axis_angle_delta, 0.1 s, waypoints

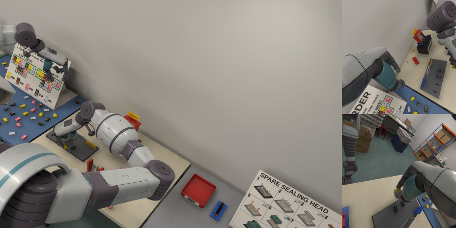R 463 162 115, 3 11 -99, -66 75 6, 0, tips 21 43 153, 24 71 155, 9 55 81. L 619 355 319, 0 0 -100, -76 65 0, 16, tips 22 -32 153, 23 -84 155, 9 -54 93. Base. Camera -224 -643 1274, 69 30 -66, 53 -83 17

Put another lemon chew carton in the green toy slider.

right position: 0.9 -8.9 2.0; rotation: -0.05 0.03 1.00 20.7; thumb: 0.1 0.7 -0.2; index: 0.1 -0.7 -0.2; middle: 0.0 0.0 0.0
left position: 0.0 0.0 0.0; gripper: 1.7; thumb: 0.0 0.0 0.0; index: 0.0 0.0 0.0; middle: 0.0 0.0 0.0
base: 0.0 0.0 0.0
